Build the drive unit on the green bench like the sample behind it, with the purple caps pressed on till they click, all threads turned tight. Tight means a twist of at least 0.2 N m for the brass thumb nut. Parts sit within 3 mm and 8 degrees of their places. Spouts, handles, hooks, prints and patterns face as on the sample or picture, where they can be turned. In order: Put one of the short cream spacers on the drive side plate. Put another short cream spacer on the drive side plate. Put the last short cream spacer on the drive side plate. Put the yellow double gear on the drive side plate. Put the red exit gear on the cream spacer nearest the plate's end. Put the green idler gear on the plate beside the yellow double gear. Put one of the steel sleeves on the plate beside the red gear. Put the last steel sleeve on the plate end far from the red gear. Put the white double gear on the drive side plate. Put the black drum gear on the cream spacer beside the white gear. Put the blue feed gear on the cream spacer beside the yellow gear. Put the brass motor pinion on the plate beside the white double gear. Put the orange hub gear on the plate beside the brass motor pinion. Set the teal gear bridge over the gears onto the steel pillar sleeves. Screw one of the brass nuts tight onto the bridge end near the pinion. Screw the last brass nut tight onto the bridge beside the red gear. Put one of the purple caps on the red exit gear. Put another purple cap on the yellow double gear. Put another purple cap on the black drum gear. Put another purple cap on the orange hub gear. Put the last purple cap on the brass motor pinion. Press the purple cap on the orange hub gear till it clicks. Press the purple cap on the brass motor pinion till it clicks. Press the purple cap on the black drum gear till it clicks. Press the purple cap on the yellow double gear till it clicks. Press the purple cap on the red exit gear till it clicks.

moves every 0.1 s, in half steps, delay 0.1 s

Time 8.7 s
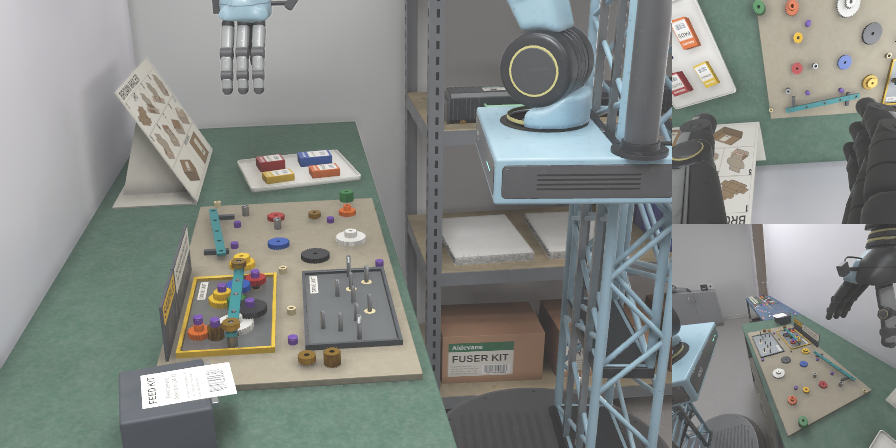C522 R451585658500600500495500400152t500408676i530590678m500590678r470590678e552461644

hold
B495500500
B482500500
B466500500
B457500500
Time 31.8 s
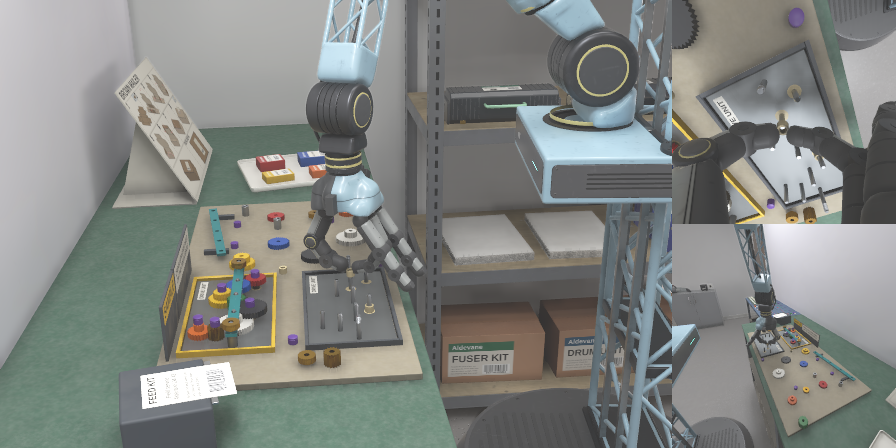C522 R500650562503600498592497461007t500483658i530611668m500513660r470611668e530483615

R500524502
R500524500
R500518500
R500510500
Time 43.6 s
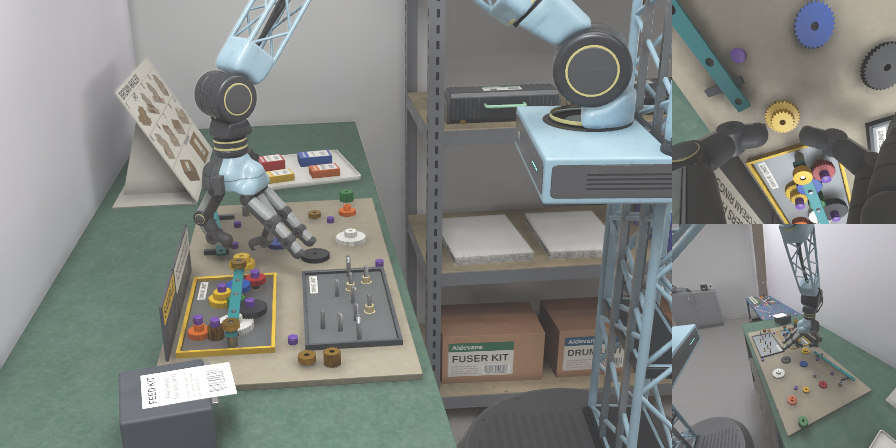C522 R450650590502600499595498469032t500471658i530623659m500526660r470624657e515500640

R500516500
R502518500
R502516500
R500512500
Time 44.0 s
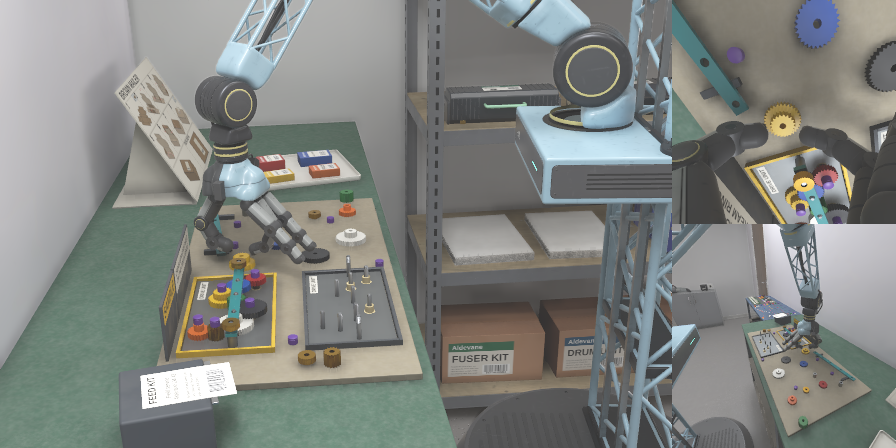C522 R450653590502600499595498469032t500471658i530623659m500526660r470624657e513502639

R498508500
R500504500
hold
hold
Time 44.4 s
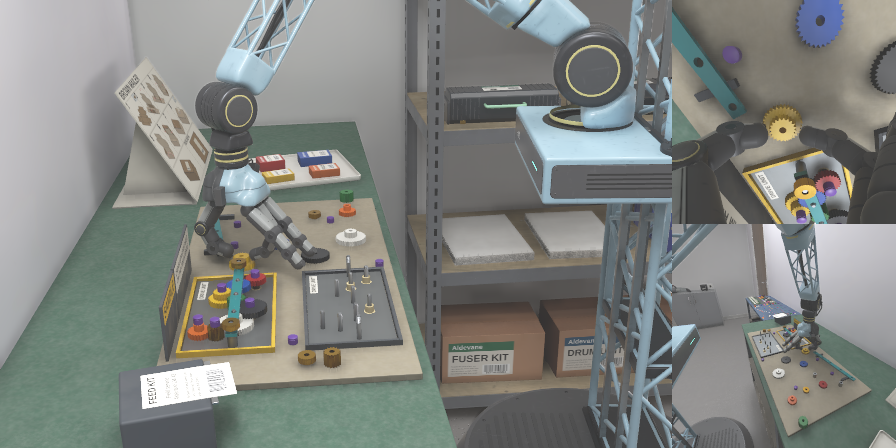C522 R450655590502600499595498469032t500471658i530623659m500526660r470624657e512503639

hold
Rt500504500i500502498m500496500
Rt500505500m500494500
Rt500505500
Rm500494500
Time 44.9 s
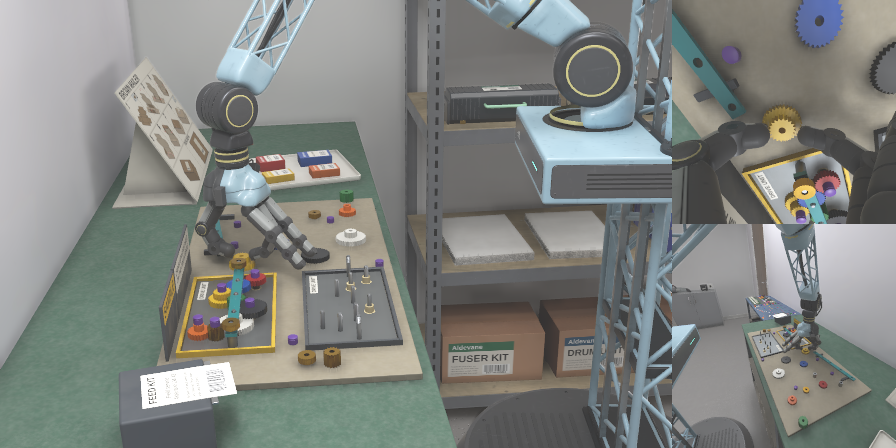C522 R450655590502600499595498469027t500474658i530622660m500524660r470624657e512503639

Rt500503500m500494500
Rt500503500m500494500
Rt500499499m500498499
Rt500501498i500501499m500497497r500496504
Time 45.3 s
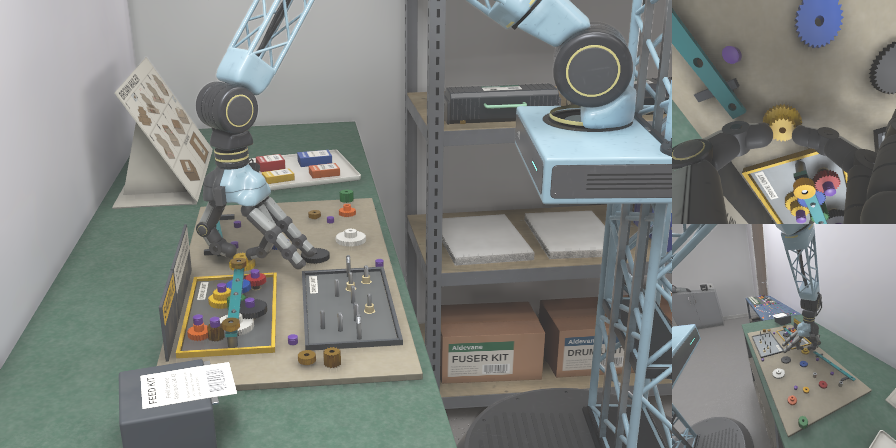C522 R450654590502600499595498469019t500476659i530622660m500518661r470624657e513503639

R500498500i500498502r500493506
R500492500t500503499i500497503m500496499r500493506
R506482496500498500500i500497502m500496499r500494504
R517472489500496500500i500497502r500494504
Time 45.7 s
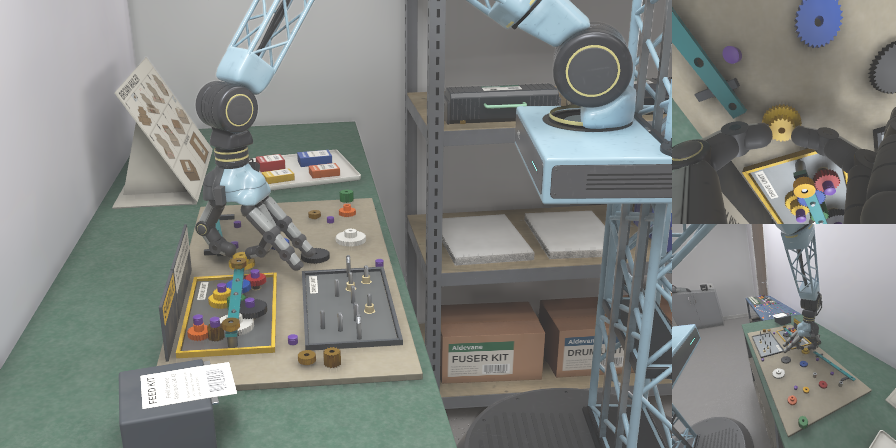C522 R450654590502600499595498469019t500475658i530619662m500518660r470619662e513502639

R536462472500494500500r500494504
R559460455500490500500r500494504
R580460439502486500500
R594464427500484500500
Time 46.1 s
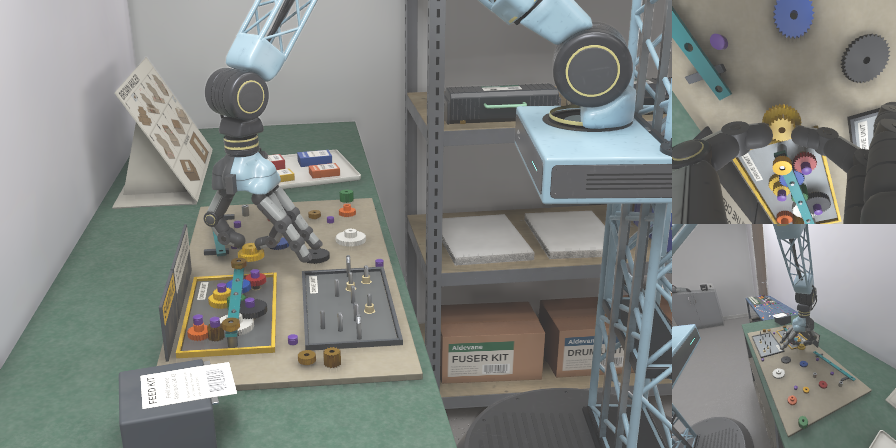C522 R457647584502600499596498474019t500476658i530612668m500518661r470612667e518496637

R603474422500482500500
R607484422500482498500
R601494424500484498500
R590502433500486498500
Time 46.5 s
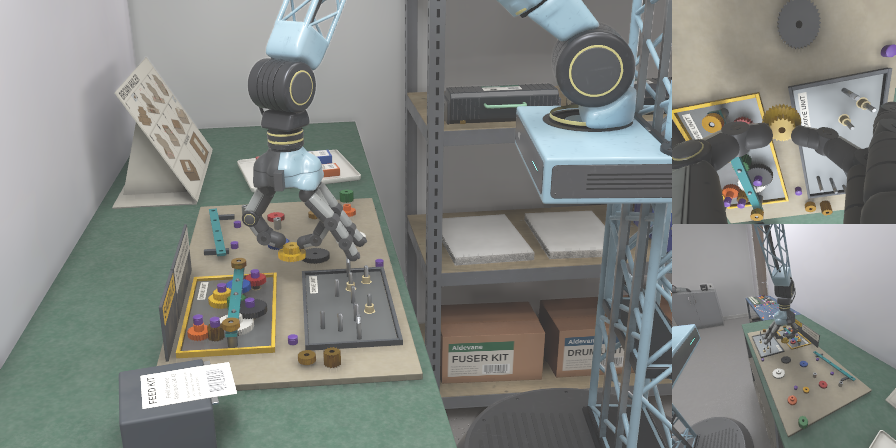C522 R478641568501600500599499486019t500476658i530611668m500518661r470609668e526486628

R569506448500488498500
R546506465500492498500
R525504481498496498500
hold
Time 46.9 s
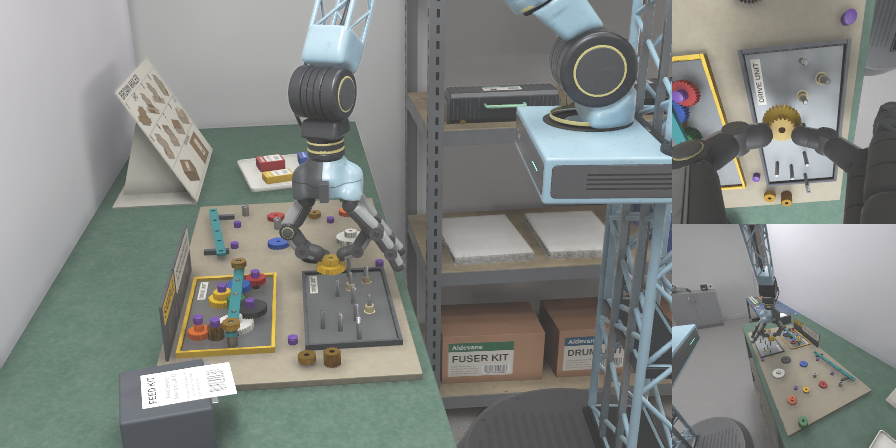C522 R493642557501600501600499494019t500476658i530611668m500518661r470609668e529483619

R502500500
hold
hold
R500508500
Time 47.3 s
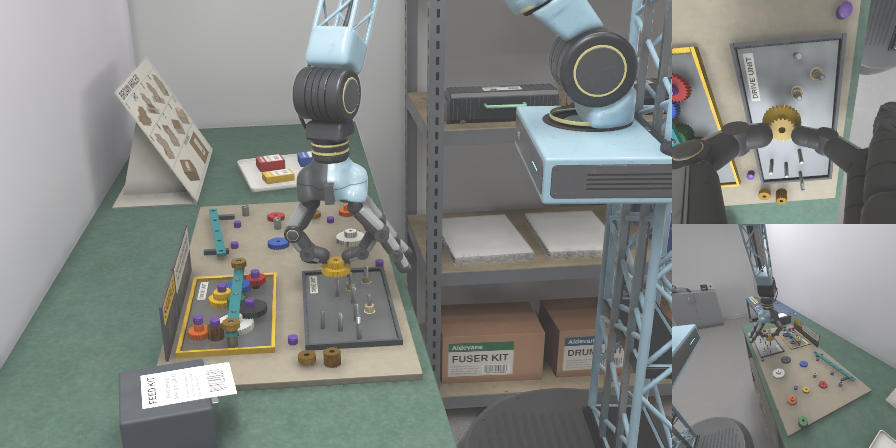C522 R494642556502600500600498495019t500476658i530611668m500518661r470609668e529484619

R500514498
R500516498
R500512500
R502510502
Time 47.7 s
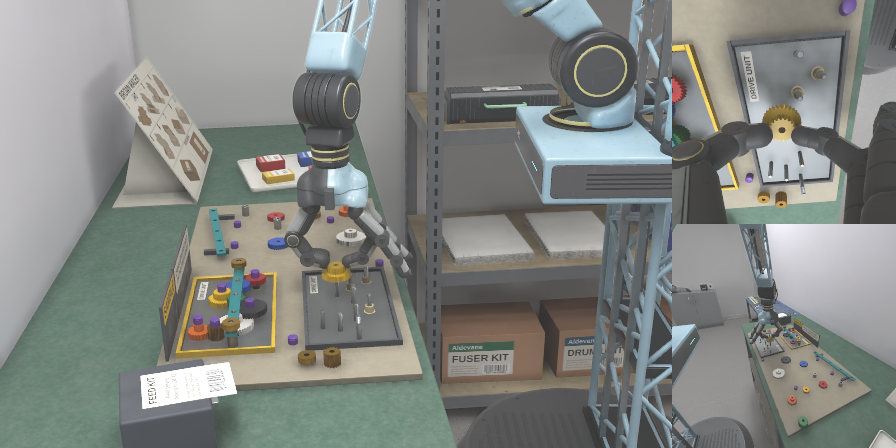C522 R494645556502600500600498495019t500476658i530611668m500518661r470609668e528485618

R500510502
R500510500
R500510500
R500514500
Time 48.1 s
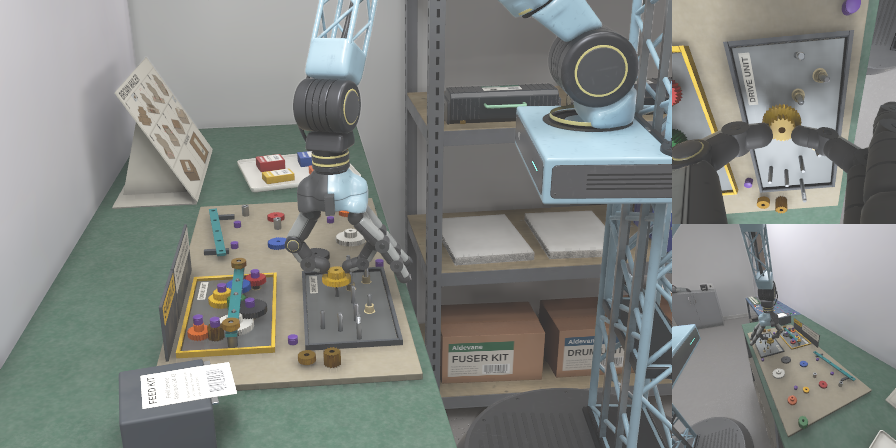C522 R494647556502600500600498495019t500476658i530611668m500518661r470609668e526486617

R502520500
R502524500
R500524500
R500516500
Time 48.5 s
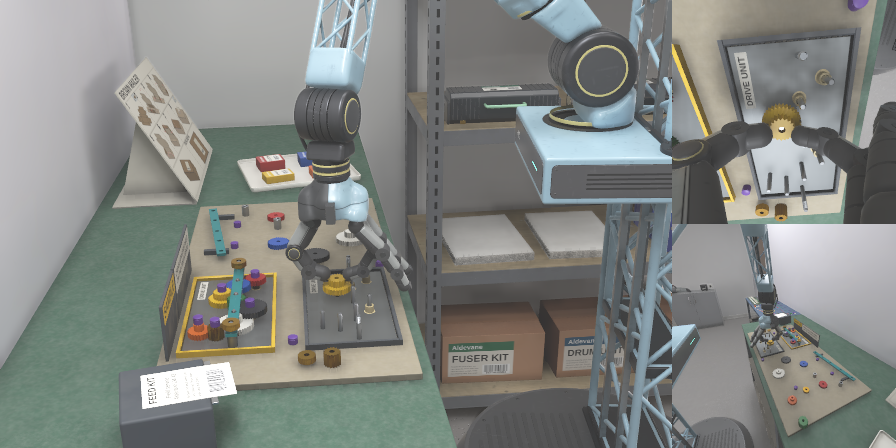C522 R495651556502600500600498495019t500476658i530611668m500518660r470609668e524488616

R500510500
hold
hold
hold
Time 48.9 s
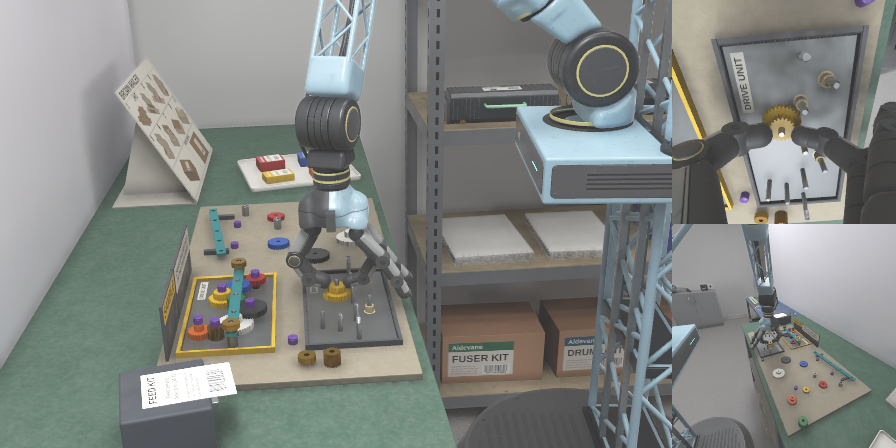C522 R494654556502600500600498495019t500476658i530611668m500518660r470609668e523490615

Rt500501499i500502498m500498499
R500498500t500500499i500501500m500499500
Rt500499500m500501500
R500496500t500499500
R500494500t500498500i500501500m500502500
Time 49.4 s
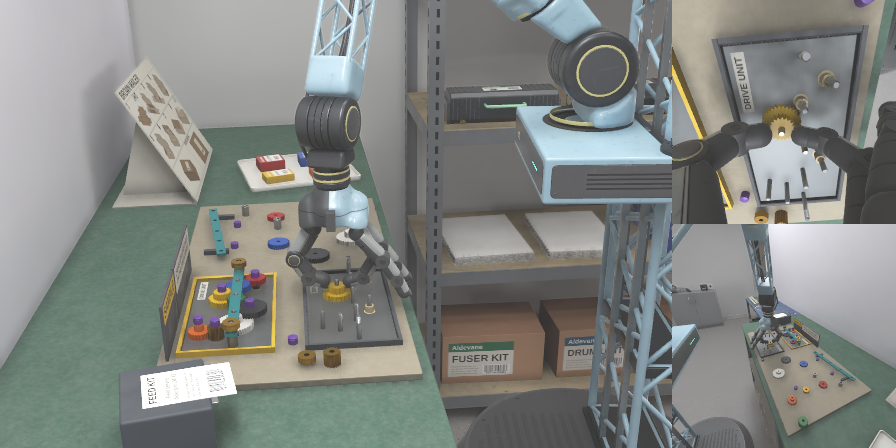C522 R494653556502600500600498495020t500475658i530611668m500518661r470609668e523490615

R500490502t500496500i500506495m500506500r500507495
R495482514500502500500t500493500i500509493m500509500r500511492
R490472529500506500500t500493500i500506496m500509499r500511492
R479468557500514500500t500496500r500508494
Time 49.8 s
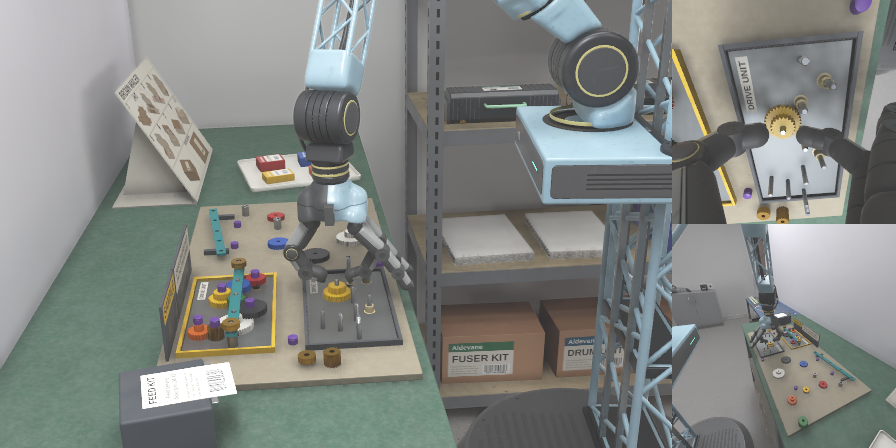C522 R494651558502600500600498494031t500471658i530615665m500525661r470617663e524488616

R469470582500520500500i500506494m500503500r500505496
R460478606500526500500i500507494r500503497
R455484620500530498500r500502498
R453492625500530498500
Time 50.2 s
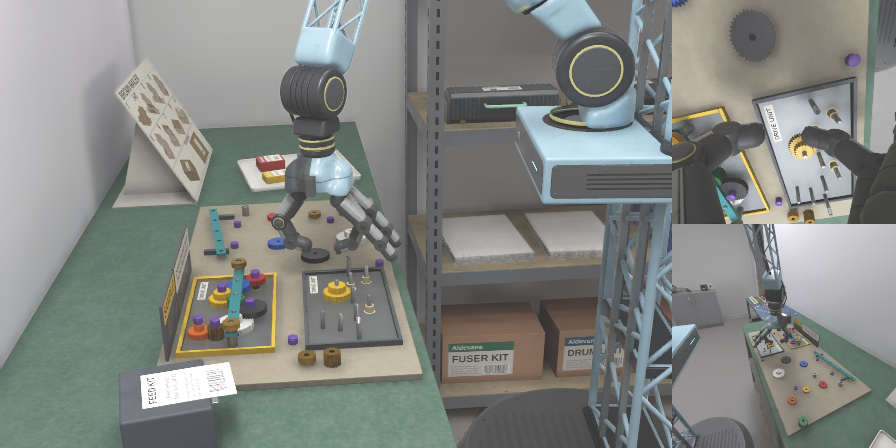C522 R487645576502600499598498478038t500468658i530623658m500529660r470623658e529484628

R453498625500530500500r500501499
R453500623500530500500
R453500623500530500500
R453502625502530500500
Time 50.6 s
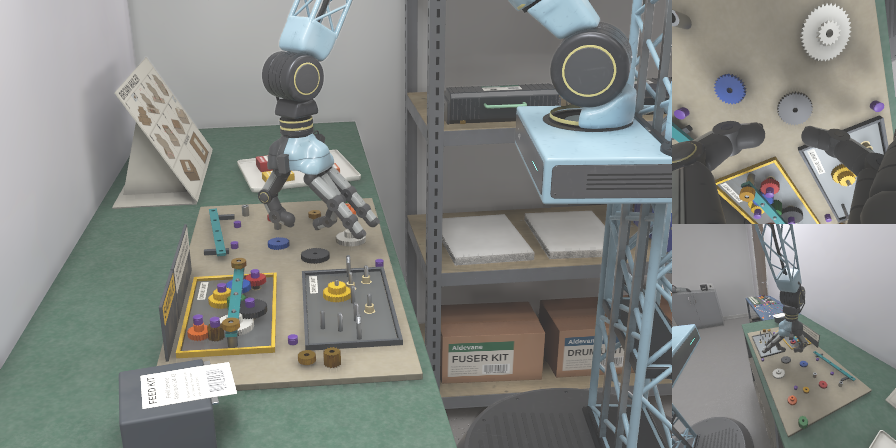C522 R477644602502600498590497457038t500468658i530625657m500529660r470624657e532483643

R455502626502530500500e505510548
R453504623500530500500e503514550
R453510621500530500500e499520552
R457518612502528500500
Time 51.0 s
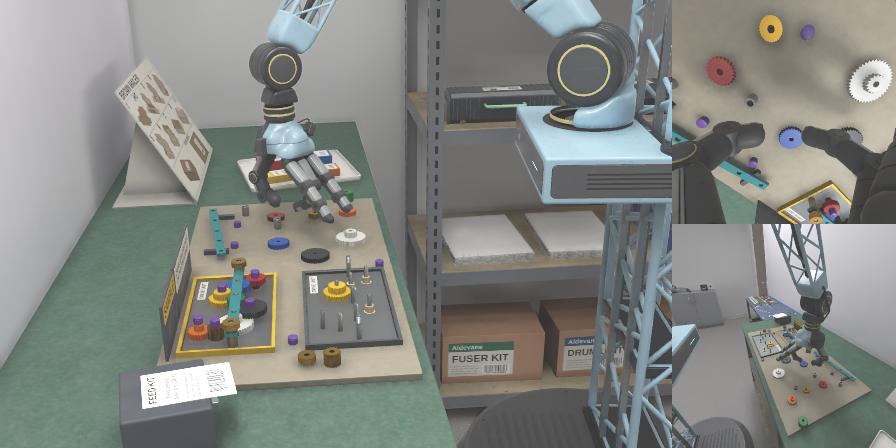C522 R467645629503600497578496438038t500468658i530625657m500529660r470624657e533486656

R464522596502524500500
R476520567500516500500
R486514541500510500500
R493506518
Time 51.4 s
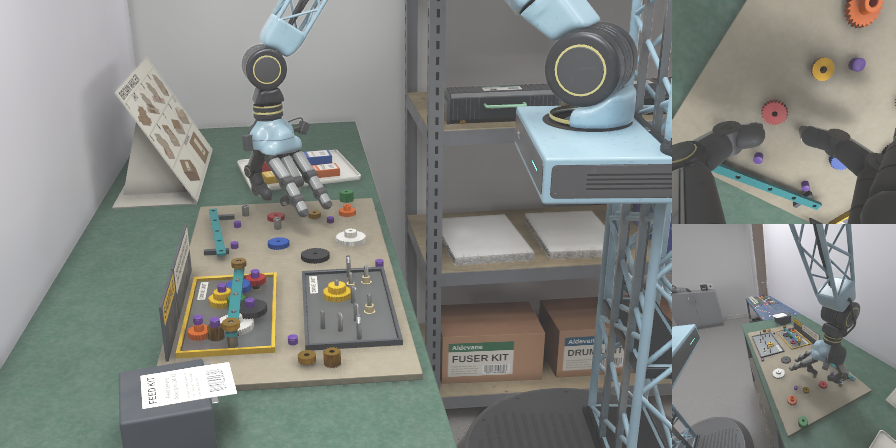C522 R460649647503600497568495427038t500468658i530625657m500529660r470624657e531492665

R498502504
hold
hold
R500508498
R500516498
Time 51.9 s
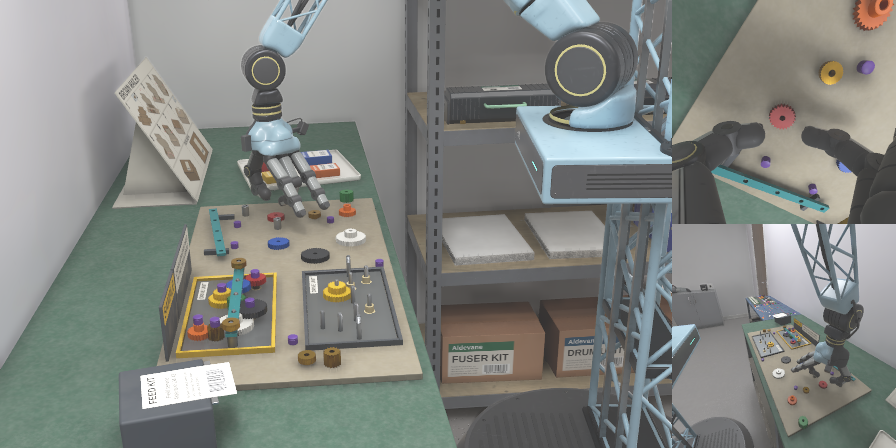C522 R460649648503600497567496426038t500468658i530625657m500529660r470624657e531493666

R500524498
R500526500
R502524500
R502520500
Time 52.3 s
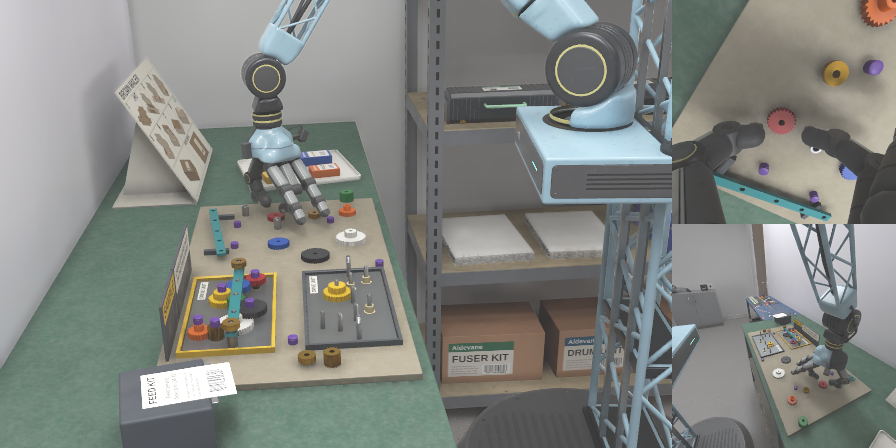C522 R460654648503600497567496426038t500468658i530625657m500529660r470624657e528495666

R500514500
R500508500
hold
hold
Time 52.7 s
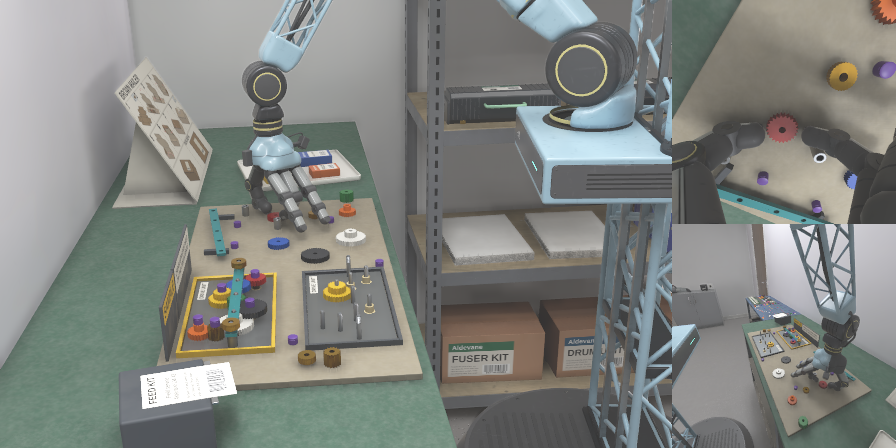C522 R460657648503600497567496426038t500468658i530625657m500529660r470624657e527497666

hold
R500500500t500504500m500496500
Rt500506500m500495500
Rm500495500
Rt500504500m500495500
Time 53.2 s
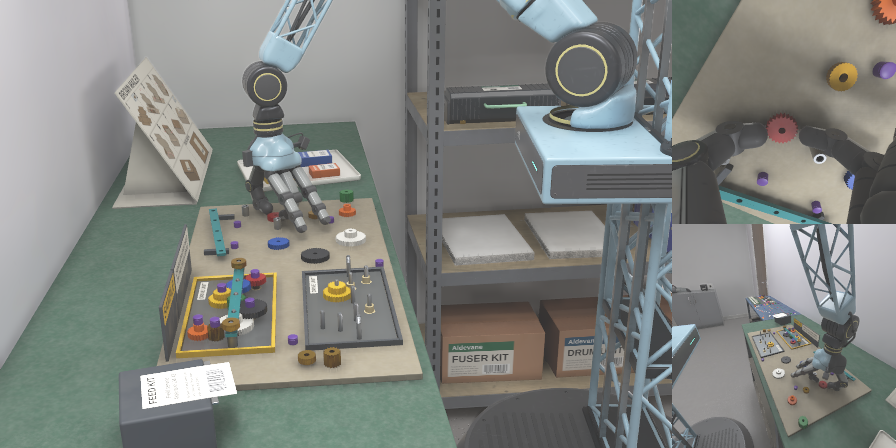C522 R460657648503600497567496426031t500471658i530625657m500525660r470624657e527497666

Rt500503500m500495500
Rm500495500
Rt500500499m500498500
Ri500498502m500497498r500498502
R500498500t500501499i500495504r500496504
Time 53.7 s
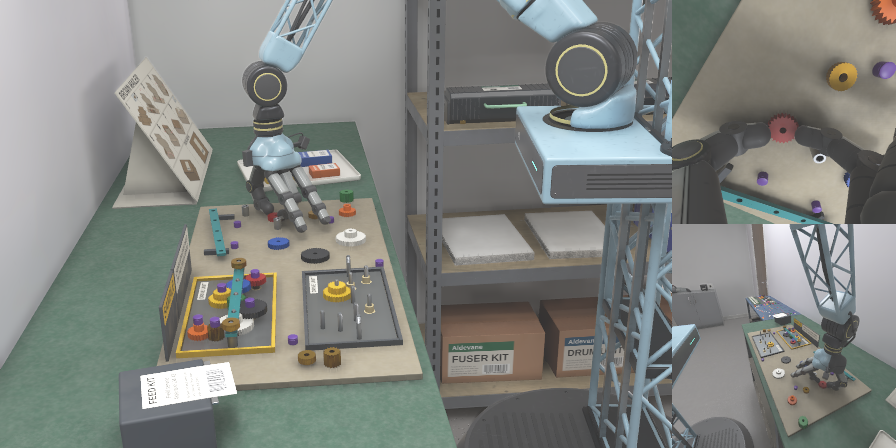C522 R460657648502600497567496426025t500474658i530625657m500522661r470624657e527497666

R500490500t500502499i500494505m500496498r500494505
R504480494500498500500t500503499i500494505r500492506
R509472484500496500500i500493506r500492506
R520464465500490500500i500493505r500494505
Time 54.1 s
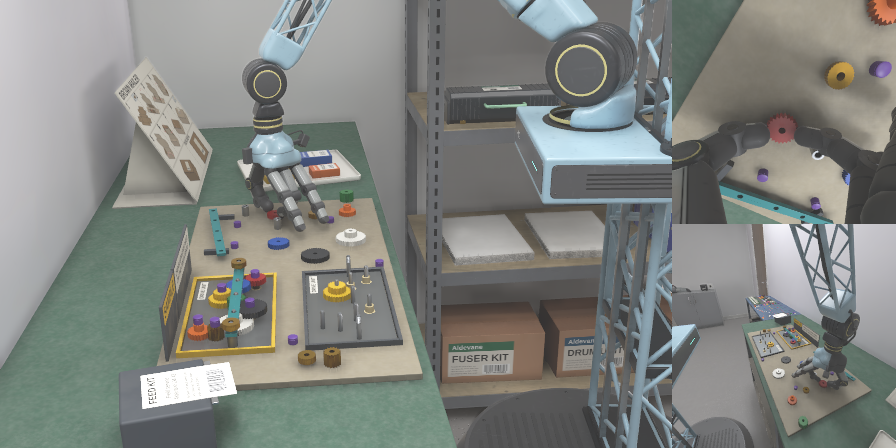C522 R460655648502600497568496426025t500473658i530619662m500521660r470618662e528496666

R536458440500482500500i500497502r500495504
R549456419500474500500r500495503
R556460403500468500500i500498501
R560468395500466500500
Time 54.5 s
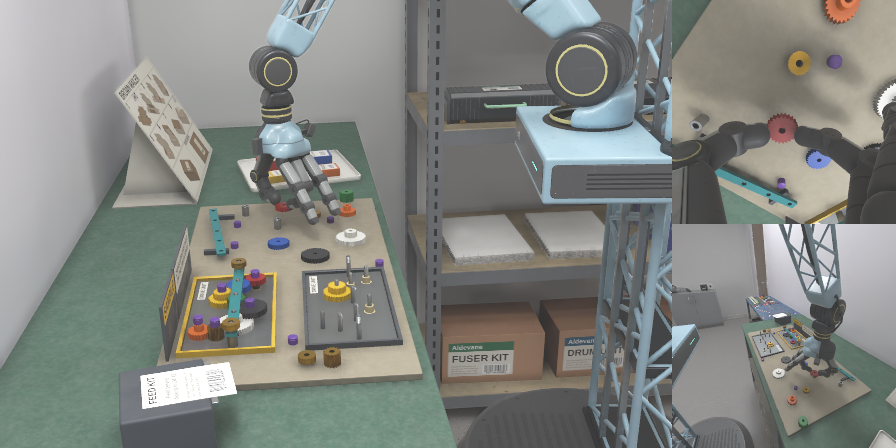C522 R467647636502600498576497435025t500473658i530614666m500521660r470611667e533488661

R564478394500466498500i500496502
R564488392500466498500
R562496393498466498500
R562498393498466500500
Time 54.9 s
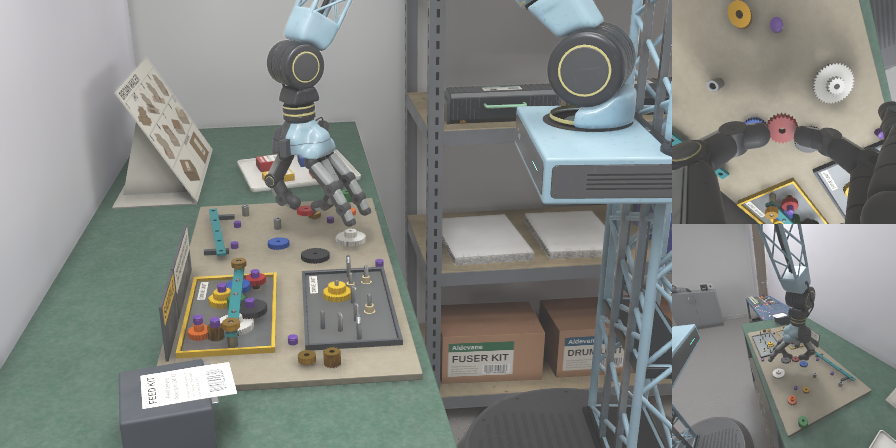C522 R480642614503600499590497456025t500473658i530609668m500521660r470609668e538481650

R564498394498468500500
R564500394500468498500
R562502393500466498500
R558504399498468500500
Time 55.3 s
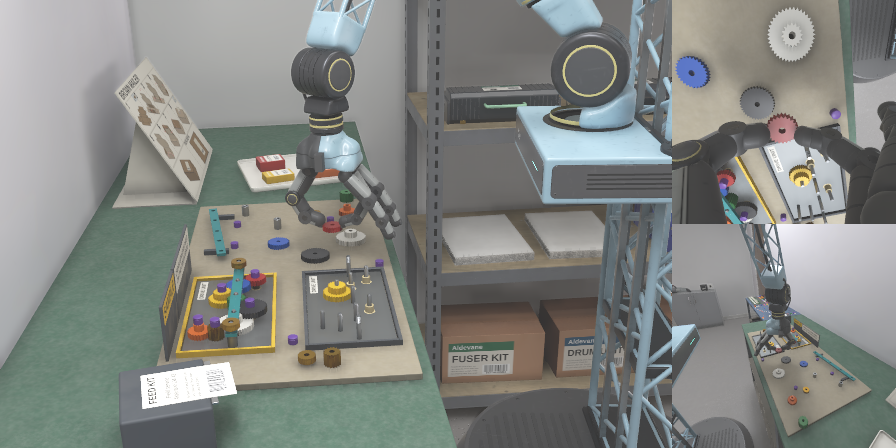C522 R494642591503600500598497479025t500473658i530609668m500521660r470609668e538478638

R555510411498472500500
R544514430498478498500
R527514453500486498500
R513510477500492500500
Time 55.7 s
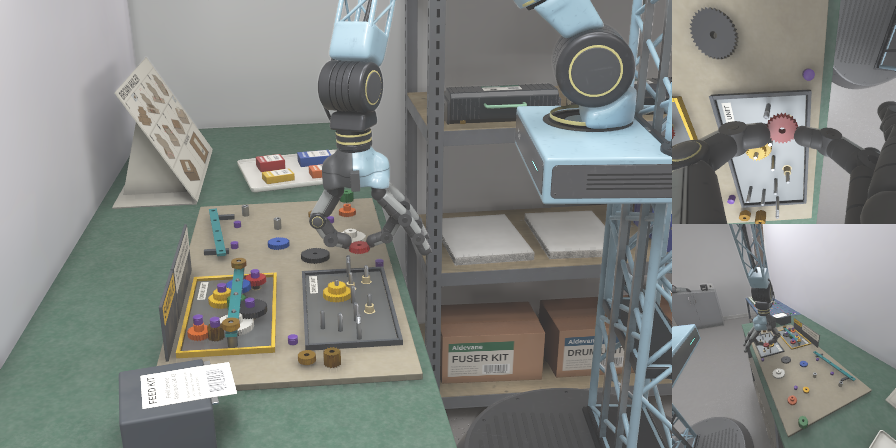C522 R505644572503600500600497500025t500473658i530609668m500521660r470609668e535479627

R507504490
R502500498
R500500502498500500500
hold
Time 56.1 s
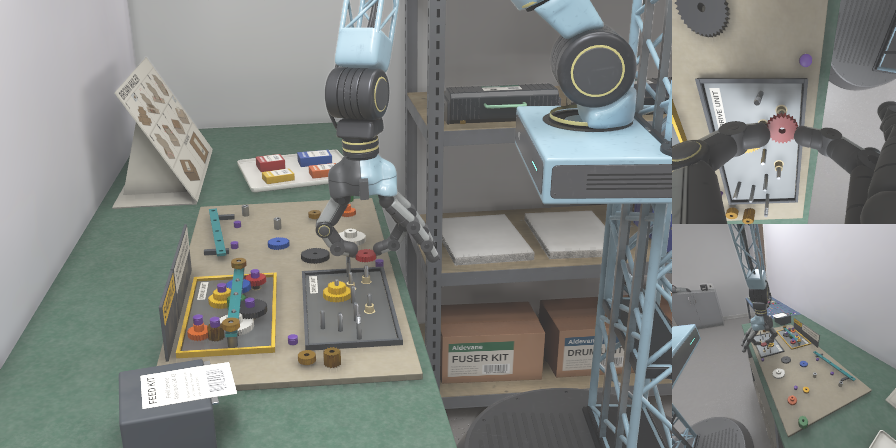C522 R507645569503600501600497504025t500473658i530609668m500521660r470609668e534479624

R500500500
R500502500
R500510500
R500516500
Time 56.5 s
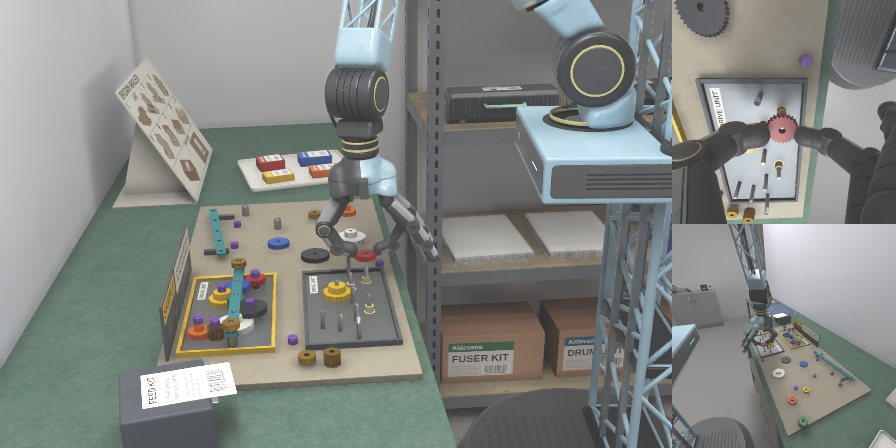C522 R507646569503600500600497504025t500473658i530609668m500521660r470609668e534480625

R500514500
R500512500
R500510502
R500510500
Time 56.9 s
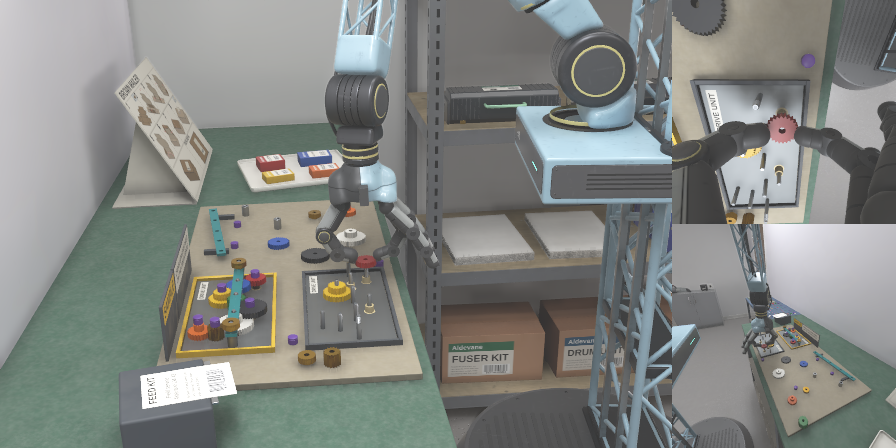C522 R507648569503600500600497504025t500473658i530609668m500521660r470609668e532481623

R500508500
R502510500
R500516500
R500518500
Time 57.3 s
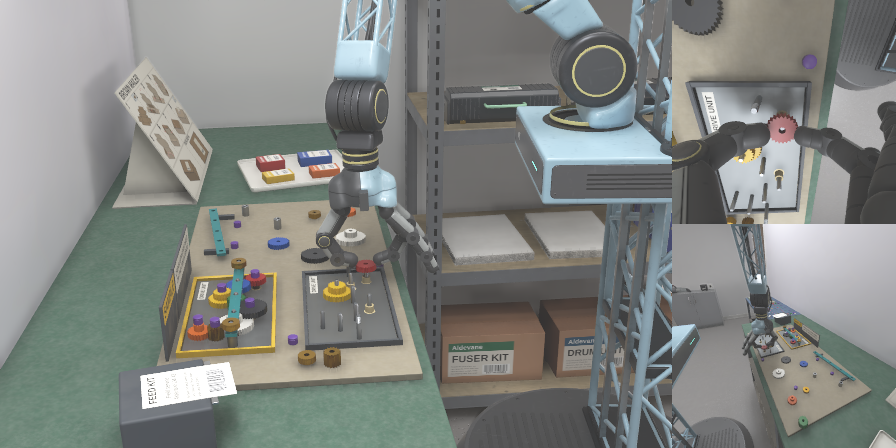C522 R507651569503600500600497504025t500473658i530609668m500521660r470609668e530482622

R500514500
hold
R500502500
hold
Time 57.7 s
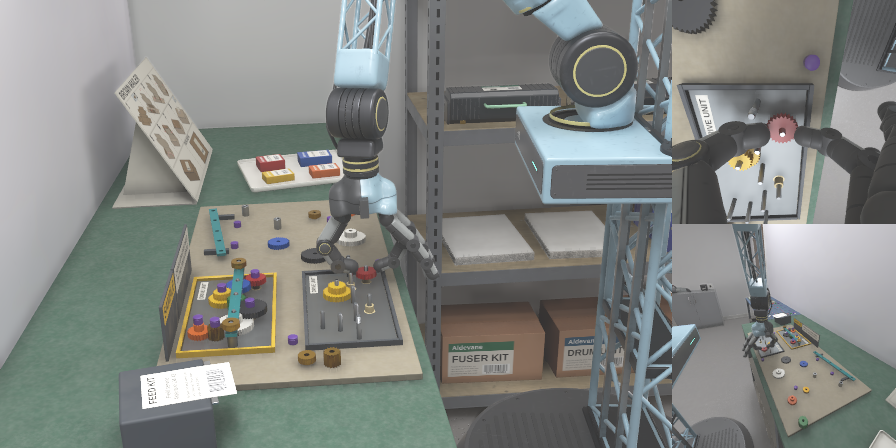C522 R507654569503600500600497504025t500473658i530609668m500521660r470609668e529484621

hold
hold
Rt500501499m500498499
Rt500500499m500499500
